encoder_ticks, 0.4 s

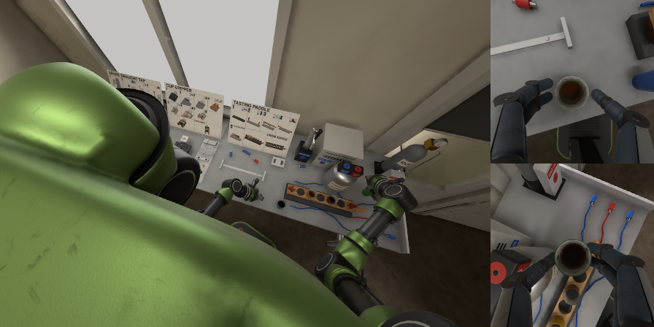R joints 13 10 94 26 -64 107, 633 -332 223, 33 -29 -90, -67 -74 -1, 40, tips 0 -28 145, 12 29 146, -12 28 146. L joints 1 -29 103 49 -61 56, 346 149 70, 45 -2 -89, -4 -100 0, 57, tips 0 38 145, 12 -36 146, -12 -37 146. Torso joints 785. Base. Camera 84 35 990, 37 26 -89, 57 -82 0
2195,2157,3113,2349,1319,3260,40,0,-28,145,12,29,146,-12,28,146,2061,1713,3221,2611,1353,2686,57,0,38,145,12,-36,146,-12,-37,146,785,0,0,2048

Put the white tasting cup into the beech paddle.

2195,2157,3113,2348,1319,3261,25,0,-19,143,12,22,145,-12,21,145,2062,1720,3198,2618,1364,2671,44,0,30,145,12,-29,147,-12,-30,146,785,0,0,2048
